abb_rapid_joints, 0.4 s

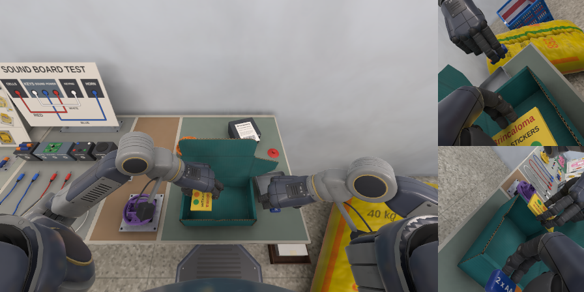R joints 94 85 -105 139 99 -53 -58, 251 -162 147, 18 1 -98, -3 100 0, 26, tips 15 26 125, 23 67 125, 7 67 125, -10 43 56, -22 42 51. L joints 55 51 -84 131 73 -83 -21, 276 48 152, 3 -1 -100, 0 100 -1, 56, tips 14 -9 125, 24 -80 126, 6 -80 125, -10 -42 58, -21 -41 52. Torso joints 580. Base. Head 0 54. Camera 105 -1 632, 59 0 -81, 0 -100 0
T_ROB_R: MoveAbsJ [93.6,85.0,-105.2,139.1,99.5,-52.7,-57.8], vmax, fine, tool0;
T_ROB_R: g_MoveTo 26.2;
T_ROB_R: Set_thumb [15.0,25.8,124.8];
T_ROB_R: Set_index [23.1,67.2,125.2];
T_ROB_R: Set_middle [6.6,66.7,124.9];
T_ROB_R: Set_ring [-9.7,42.8,56.2];
T_ROB_R: Set_little [-21.8,41.8,51.1];
T_ROB_L: MoveAbsJ [54.5,50.6,-84.5,131.0,73.2,-82.6,-21.2], vmax, fine, tool0;
T_ROB_L: g_MoveTo 56.3;
T_ROB_L: Set_thumb [13.8,-8.9,124.6];
T_ROB_L: Set_index [23.7,-80.1,125.5];
T_ROB_L: Set_middle [5.9,-80.4,125.5];
T_ROB_L: Set_ring [-9.6,-42.1,58.2];
T_ROB_L: Set_little [-21.3,-41.1,52.5];
Set_torso [580.4];
Set_base [0.0,0.0,0.0];
Set_head [-0.1,54.1];

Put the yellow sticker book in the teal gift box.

T_ROB_R: MoveAbsJ [93.6,85.0,-105.1,139.1,99.5,-52.7,-57.8], vmax, fine, tool0;
T_ROB_R: g_MoveTo 10.9;
T_ROB_R: Set_thumb [15.5,33.8,123.3];
T_ROB_R: Set_index [22.9,63.7,124.1];
T_ROB_R: Set_middle [5.8,62.2,123.3];
T_ROB_R: Set_ring [-9.8,43.0,56.0];
T_ROB_R: Set_little [-21.3,41.2,51.2];
T_ROB_L: MoveAbsJ [60.8,46.0,-94.7,127.8,66.9,-78.1,-28.3], vmax, fine, tool0;
T_ROB_L: g_MoveTo 41.4;
T_ROB_L: Set_thumb [13.9,-15.9,124.6];
T_ROB_L: Set_index [23.5,-76.8,125.3];
T_ROB_L: Set_middle [5.9,-78.2,124.5];
T_ROB_L: Set_ring [-9.7,-42.3,58.2];
T_ROB_L: Set_little [-20.9,-41.2,52.4];
Set_head [0.0,54.0];
